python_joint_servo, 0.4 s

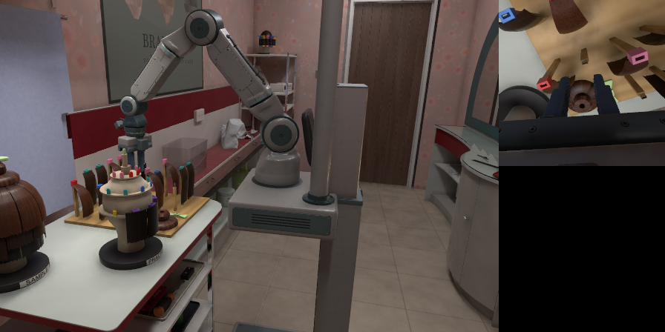R joints -14 31 -15 109 11 39 11, 551 12 991, 4 -1 -100, -32 -95 0, 29. Torso joints 597. Base. Camera -76 1142 1355, 19 -94 -27, -98 -20 2
arm.servo_j([-0.240, 0.549, -0.263, 1.900, 0.193, 0.676, 0.197])
arm.gripper.move(0.029)
torso.move(0.597)
base.move(0.000, 0.000, 0.000)

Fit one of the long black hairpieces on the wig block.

arm.servo_j([-0.036, 0.716, -0.186, 1.596, 0.166, 0.795, -0.101])
